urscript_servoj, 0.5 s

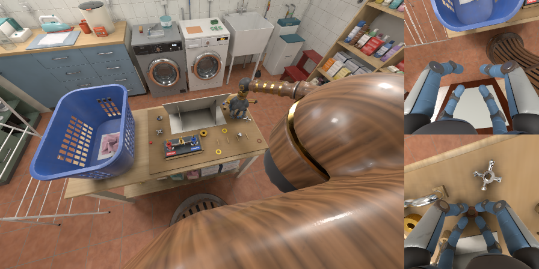R joints 79 78 -113 91 76 -67 -88, 574 -584 830, 0 0 -100, -26 97 0, 31, tips 0 -25 178, 26 0 179, 0 26 179, -27 0 179. L joints 102 101 -65 131 115 -101 144, 385 478 1307, 0 0 -100, 34 -94 0, 60, tips 0 40 178, 40 0 178, 0 -40 179, -40 0 178. Torso joints 416. Base. Head -28 58. Camera 94 -33 1646, 46 -25 -85, -47 -88 0
servoj([1.3806, 1.3538, -1.9791, 1.5905, 1.3284, -1.1739, -1.5308]) # right
rq_move(215) # right
set_thumb([0.000, -0.025, 0.178]) # right
set_index([0.026, 0.000, 0.179]) # right
set_middle([0.000, 0.026, 0.179]) # right
set_ring([-0.027, 0.000, 0.179]) # right
servoj([1.7751, 1.7616, -1.1346, 2.2908, 2.0092, -1.7551, 2.5164]) # left
rq_move(177) # left
set_thumb([0.000, 0.040, 0.178]) # left
set_index([0.040, 0.000, 0.178]) # left
set_middle([0.000, -0.040, 0.179]) # left
set_ring([-0.040, 0.000, 0.178]) # left
set_torso([0.416])
set_base([0.000, 0.000, 0.0000])
set_head([-0.4889, 1.0164])

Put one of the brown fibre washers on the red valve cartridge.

servoj([1.3807, 1.3524, -1.9803, 1.5890, 1.3266, -1.1721, -1.5309]) # right
rq_move(237) # right
set_thumb([0.000, -0.016, 0.179]) # right
set_index([0.017, 0.000, 0.179]) # right
set_middle([0.000, 0.016, 0.179]) # right
set_ring([-0.019, 0.000, 0.179]) # right
servoj([1.7740, 1.7621, -1.1349, 2.2903, 2.0093, -1.7551, 2.5170]) # left
set_index([0.040, 0.000, 0.179]) # left
set_middle([0.000, -0.040, 0.178]) # left
set_ring([-0.040, 0.000, 0.179]) # left
